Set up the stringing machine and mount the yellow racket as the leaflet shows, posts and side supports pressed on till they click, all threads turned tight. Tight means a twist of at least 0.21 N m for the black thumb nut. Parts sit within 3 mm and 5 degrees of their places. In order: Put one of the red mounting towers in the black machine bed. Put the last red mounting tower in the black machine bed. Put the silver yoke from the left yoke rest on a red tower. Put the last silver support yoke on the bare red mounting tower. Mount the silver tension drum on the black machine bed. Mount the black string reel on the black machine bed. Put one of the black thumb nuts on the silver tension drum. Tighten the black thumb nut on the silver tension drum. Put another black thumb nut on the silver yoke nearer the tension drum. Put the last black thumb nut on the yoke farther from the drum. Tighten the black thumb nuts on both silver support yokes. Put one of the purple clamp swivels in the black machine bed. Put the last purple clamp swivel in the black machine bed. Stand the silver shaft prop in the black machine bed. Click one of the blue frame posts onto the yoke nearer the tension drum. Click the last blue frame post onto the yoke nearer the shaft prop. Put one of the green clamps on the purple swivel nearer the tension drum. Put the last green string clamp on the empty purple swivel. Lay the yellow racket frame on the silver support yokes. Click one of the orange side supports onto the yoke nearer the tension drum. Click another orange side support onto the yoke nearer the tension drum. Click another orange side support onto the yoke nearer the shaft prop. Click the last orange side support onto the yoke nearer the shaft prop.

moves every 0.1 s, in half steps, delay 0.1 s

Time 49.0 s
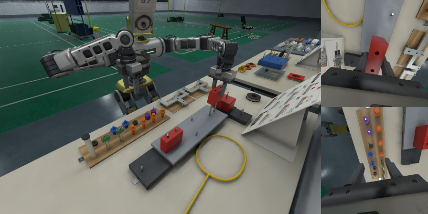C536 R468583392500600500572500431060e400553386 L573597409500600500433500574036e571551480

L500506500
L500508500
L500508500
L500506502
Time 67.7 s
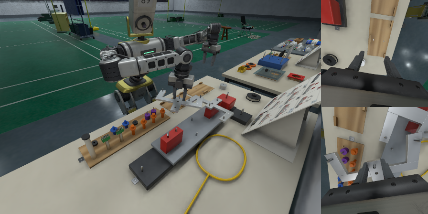C536 R524601395500600501592500461035e453555382 L582588493501600500440500580058e580558561

R497494404498536500500
R497494406498536500500
R497494406498534500500
R498502418498530500500
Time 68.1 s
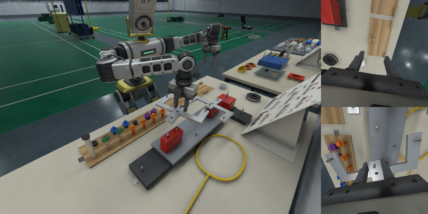C536 R523600373500600501578501438035e452555382 L582588493501600500440500580058e580558561

R499514440498524500500
R500516464498514500500
R501510486
hold
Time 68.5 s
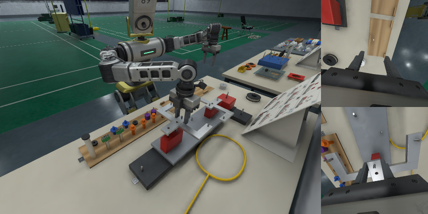C536 R522603362500600501568500427035e454556382 L582588493501600500440500580058e580558561

hold
R500498502
hold
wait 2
R498502500500502500500
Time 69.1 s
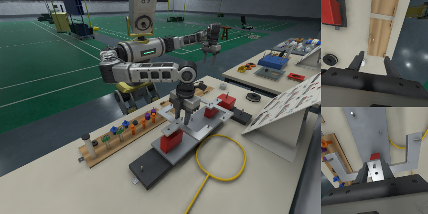C536 R522603362500600500568500427035e454557382 L582588493501600500440500580058e580558561

R498504500
R498504500
R498504500
R500506500
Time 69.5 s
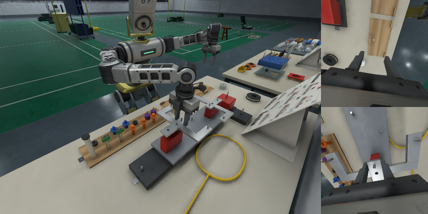C536 R522604362500600500567500426035e453557382 L582588493501600500440500580058e580558561

R500508500
R500510500
R500508500
R500508500
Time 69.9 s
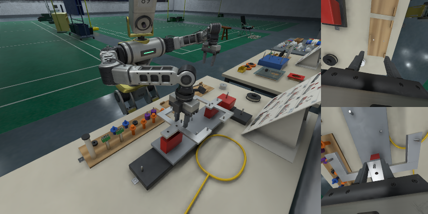C536 R522607362500600500567500426035e453558382 L582588493501600500440500580058e580558561

R500508500
R498508500
R500508500
R500508500
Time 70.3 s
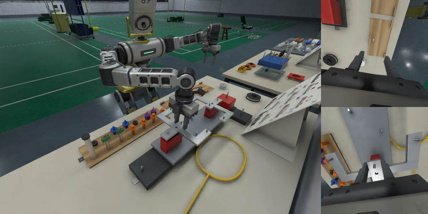C536 R522609362500600500567500426035e453559382 L582588493501600500440500580058e580558561

R500508500
R500508500
R500506500
hold
